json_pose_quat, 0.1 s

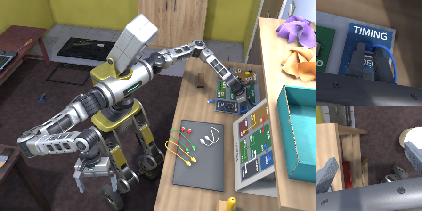R 395 -434 257, 27 -16 -95, -73 -68 -9, 110. L 497 550 41, 56 36 -75, 54 -84 0, 16. Base. Camera 897 -639 1167, -49 51 -70, 72 69 0
{"right": {"position": [0.395, -0.434, 0.257], "rotation": [0.018, 0.902, -0.401, 0.157], "gripper": 0.110}, "left": {"position": [0.497, 0.550, 0.041], "rotation": [0.099, -0.898, -0.264, -0.339], "gripper": 0.016}, "base": [0.000, 0.000, 0.000]}

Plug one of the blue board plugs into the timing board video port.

{"right": {"position": [0.397, -0.433, 0.257], "rotation": [0.019, 0.903, -0.401, 0.156]}, "left": {"position": [0.497, 0.549, 0.033], "rotation": [0.096, -0.902, -0.263, -0.328], "gripper": 0.000}}
